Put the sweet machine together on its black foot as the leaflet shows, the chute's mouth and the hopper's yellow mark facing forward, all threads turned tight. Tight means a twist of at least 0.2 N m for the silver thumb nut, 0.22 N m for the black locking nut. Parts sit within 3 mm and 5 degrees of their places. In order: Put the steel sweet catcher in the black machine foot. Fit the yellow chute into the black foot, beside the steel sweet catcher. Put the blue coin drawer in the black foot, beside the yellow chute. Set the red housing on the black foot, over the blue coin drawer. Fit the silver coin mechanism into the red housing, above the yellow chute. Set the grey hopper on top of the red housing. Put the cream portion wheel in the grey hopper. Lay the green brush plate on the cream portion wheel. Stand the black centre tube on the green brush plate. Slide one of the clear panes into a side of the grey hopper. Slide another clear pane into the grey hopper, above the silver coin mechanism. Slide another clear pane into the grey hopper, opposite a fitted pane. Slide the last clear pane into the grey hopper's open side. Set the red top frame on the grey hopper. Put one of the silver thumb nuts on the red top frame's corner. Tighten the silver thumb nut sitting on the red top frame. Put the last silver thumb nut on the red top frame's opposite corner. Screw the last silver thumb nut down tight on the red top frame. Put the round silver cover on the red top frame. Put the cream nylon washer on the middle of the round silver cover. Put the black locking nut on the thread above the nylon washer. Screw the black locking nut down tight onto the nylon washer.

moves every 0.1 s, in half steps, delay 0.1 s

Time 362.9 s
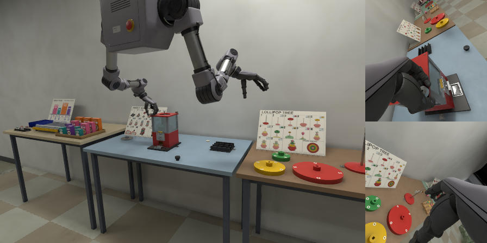C511 R596524546533592481594470518096t515488623i526605624m505606625r484606622l460602603e528516478 L437565659498600499400498493033t515477624i522431624m505427625r488458560l473462555e386502586

L504502503502382498500i500497501m500500501r500501505l500500504
L502502498502382498500i500502500m500504500r500501504l500500502
L500500502504382501500m500505500r500501503
L502500502504384501500i500502500m500504500
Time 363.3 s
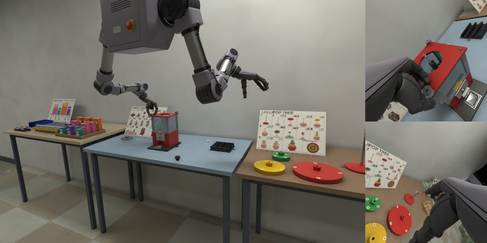C511 R596523546534592481594470518096t515488623i526605624m505606625r484606622l460602603e528516479 L438565659499600498440498420033t515477624i523429625m505429625r489460565l473462559e386510570

L500500502504384501500m500502500
L499500504504386503500
L500502502503382504500m500499500
L500502502501386504500
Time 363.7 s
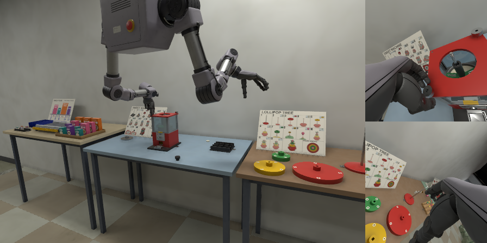C511 R596523546534592481594469518096t515488623i526605624m505606625r484606622l460602603e528516479 L437565659501600499529499404032t515477624i523429625m505430625r489460566l473462559e404516563

L499500504501384504500
L500500502501384504500
L502500500499384504500
L500500500499384504500
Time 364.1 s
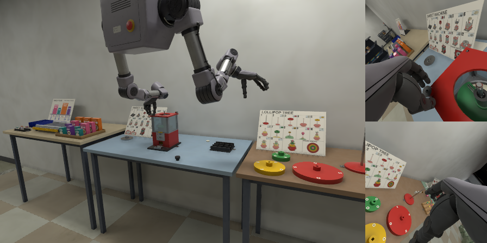C511 R596523546534592481594469518096t515488623i526605624m505606625r484606622l460602603e528516479 L438565660501600500591499458032t514477624i523429625m505430625r489460566l473462559e424514572

L500500502499382504500t501500500
L498500500500382502500
L498500500498386502500t502500500
L496500497498384502500
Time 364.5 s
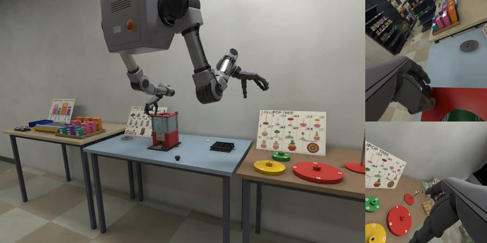C511 R596523546534592481594469518096t515488623i526605624m505606625r484606622l460602603e528516478 L438565660501600501595499531032t514477624i523429625m505430625r489460566l473462559e436502591

L496498497498392502500
L497498496498430502500
L498498498496472501500
hold
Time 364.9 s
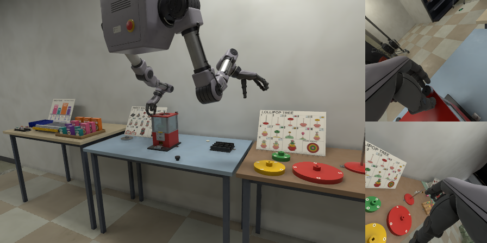C511 R596523546534592481594469518096t515488623i526605624m505606625r484606622l460602603e528516478 L437565659500600500567500574032t516477624i523429625m505430625r489460566l473462559e439490604

Lt499500500
hold
Lt499499500i500501500m500501500
L500500500500502500500t500495500i500504500m500505500
L500500500500506500500t500492500i499508500m500508500
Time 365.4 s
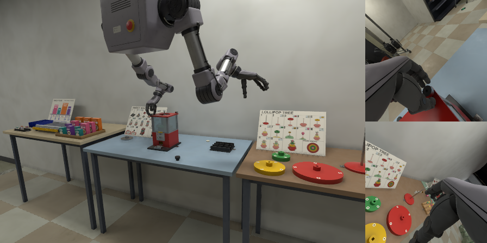C511 R596523546534592481594470518096t515488623i526605624m505606625r484606622l460602603e528516479 L437565659500600499568501574029t515475624i522431625m505431625r489460566l473462559e440490604

L500500500500518500500t500490500i499510500m500511500
L500500500500530500500t500497500i500501500m500501500
L500502500500550500500t501488496i500503498m500504497r500500498l500500499
L500502500500568500500t502476490i499509496m500509494r500500497l500500497
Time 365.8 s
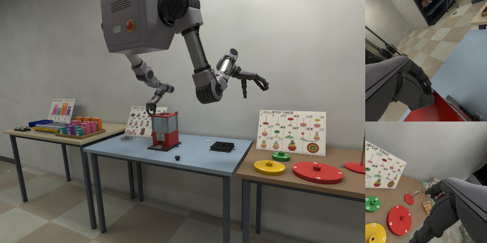C511 R597523546534592481594470518096t515488623i526605624m505606625r484606622l460602603e528516479 L437565660500600499582500557018t515470624i522436625m505436625r489460566l473462559e439495599

L500502498500576500500t503471487i499513495m500514493
L498500498500576502500t502473488r500500497
L498500500500576502500t502473489i499513496m500515494r500500497l500500498
L498500500500576500500l500500498
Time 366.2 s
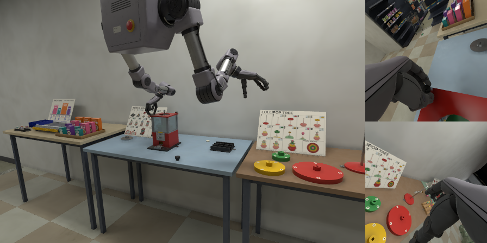C511 R597523546534592481594470518096t515488623i526605624m505606625r484606622l460602603e528516479 L438565660499600499600501505014t516467623i522438624m505437624r489460562l473462556e434506586

L498500502500578500500r500500497l500500498
L498500502502578500500l500499498
L498500500502580500500
L498500500500578500500t501472488r500499498l500499498
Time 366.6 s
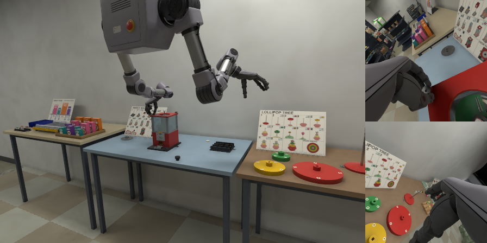C511 R597523546534592481594470518096t515488623i526605624m505606625r484606622l460602603e528516479 L438565660499600499587500450014t516467624i522439624m505437625r489460559l473462553e425513573

L498500502500578500500
L498500502500576498500
L498500502500578498500r500499499l500499499
L498500502500576500500
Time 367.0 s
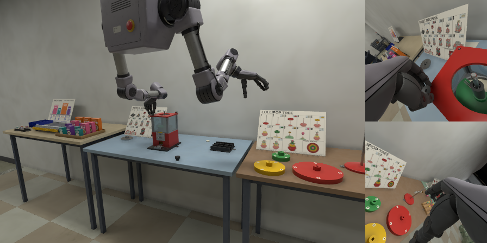C511 R597523546534592481594470518096t515488623i526605624m505606625r484606622l460602603e528516478 L438565659499600499553499415014t515468624i522439624m505437625r488459557l473461552e413517564

L498500502500576500500
L498500502500578498500r500499499l500499499
L498500502500578498500
L498500502500578498500
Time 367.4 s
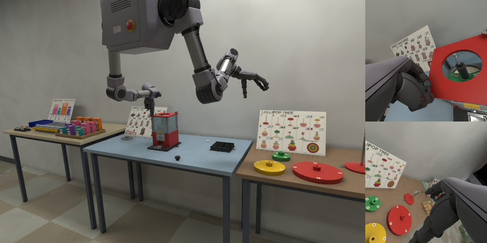C511 R596523546534592481594470518096t515488623i526605624m505606625r484606622l460602603e528516478 L438565659499600499492499400014t515468624i522439624m505437625r488458556l472460551e399515562

L497498504500578498500
L497500504498578498500
L499500504498576498500
L499498504500578498500
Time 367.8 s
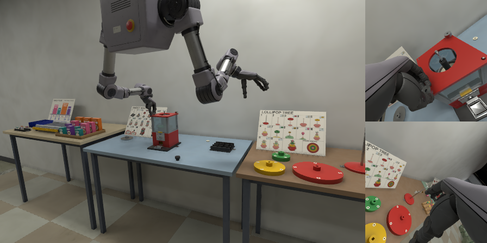C511 R596523546534592481594470518096t515488623i526605624m505606625r484606622l460602603e528516479 L438565659499600499439499420014t516468624i522439624m505437624r488457556l472460551e386510569

L499500504500576498500
L499500504498578500500
L499500504498576500500
L499500504498576498500
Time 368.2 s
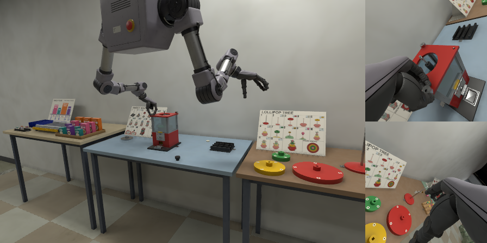C511 R596523546534592481594470518096t515488623i526605624m505606625r484606622l460602603e528516479 L437565659498600500409498458014t517468624i522439624m505438624r488457556l472460551e382504580

L500500502498578498500
L500500502498578500500t498472488
L500500502498578500500
L502500502498580500500
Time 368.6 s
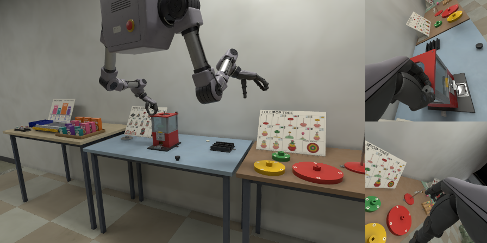C511 R596523546534592481594469518096t515488623i526605624m505606625r484606622l460602603e528516479 L437565659499600501402499520014t518468624i522438624m505439624r488457556l472460551e391501592

L502500502498580500500
L502500500498576500500t495472488i499513495m500512495
L500500500500478500500
Lt492474488m500513494
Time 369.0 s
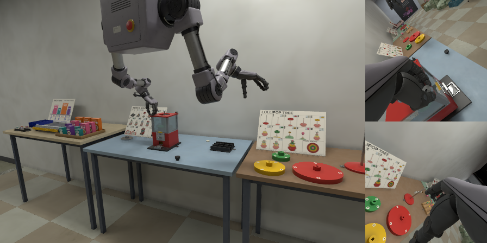C511 R597523546534592481593469518096t515488623i526605624m505606625r484606622l460602603e528516479 L437565659499600501412499548013t519466623i522439624m505437625r488457556l472460551e400499598

hold
Lt498475489i499510496m500517492
hold
hold
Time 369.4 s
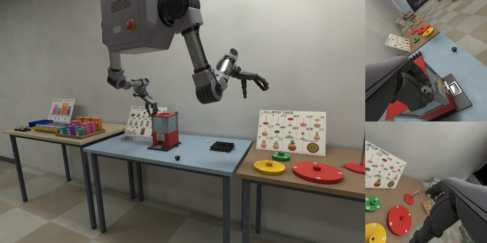C511 R596523546534592481594470518096t515488623i526605624m505606625r484606622l460602603e528516479 L436565658499600500408499538013t515466623i522440624m505436625r488457556l472460551e396499595

hold
L507498505500514500500
L509498507500526498500
L509498507500520498500
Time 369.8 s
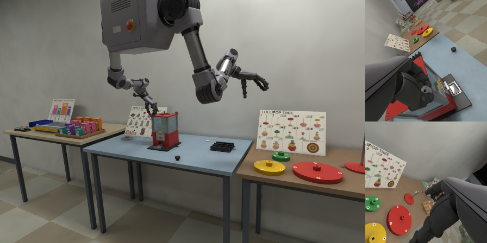C511 R596523546534592481594470518096t515488623i526605624m505606625r484606622l460602603e528516479 L437565659499600500410499544013t516467623i522440624m505436624r488457556l472460551e399499597

hold
hold
L507498505500502500500t495474489m500515494
hold
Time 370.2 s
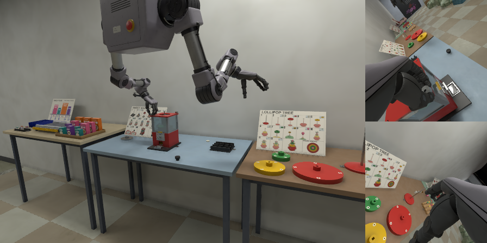C511 R596523546534592481594470518096t515488623i526605624m505606625r484606622l460602603e528516479 L437565659499600500413499549013t517466623i522440624m505436624r488457556l472460551e400498598

hold
L508500503
L508500503500502498500
L508500503500508498500
L507500505500514498500t494474488i500509497
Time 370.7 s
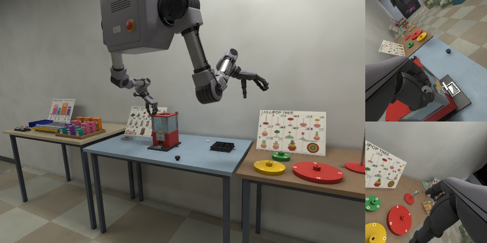C511 R596523546534592481594470518096t515488623i526605624m505606625r484606622l460602603e528516479 L437565659499600500413499550013t517467623i522440624m505436624r488457556l472460551e401498598

L507498505500512498500
hold
L508500503
L508500503500502500500t493475489m500516493
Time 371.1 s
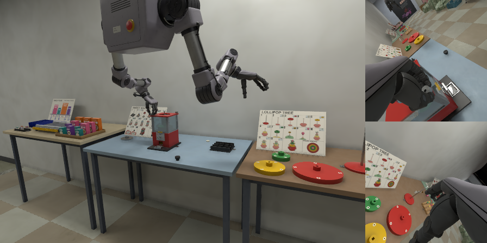C511 R596523546534592481594470518096t515488623i526605624m505606625r484606622l460602603e528516479 L437565659500600500416500555013t517466623i522440624m505436625r488457556l472460551e402498599

hold
hold
L502500500500500500500
Lt492475489
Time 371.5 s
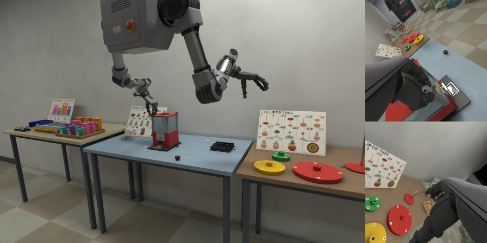C511 R596523546534592481594470518096t515488623i526605624m505606625r484606622l460602603e528516479 L437565659499600500416499554013t517466623i522440624m505436625r488457556l472460551e402498599

hold
hold
hold
L502500500500500500500
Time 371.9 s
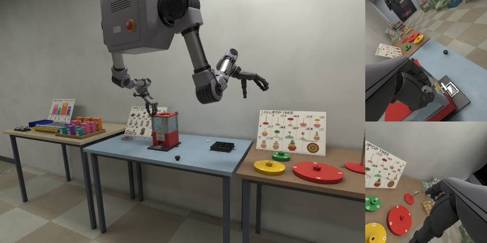C511 R596523546534592481594470518096t515488623i526605624m505606625r484606622l460602603e528516479 L436565659499600500416499554013t517466623i522440624m505436625r488457556l472460551e402498599

Lt491475489
hold
L502500502
Lt494481492i500506498m500513495
Lt498493498i500502500m500505499
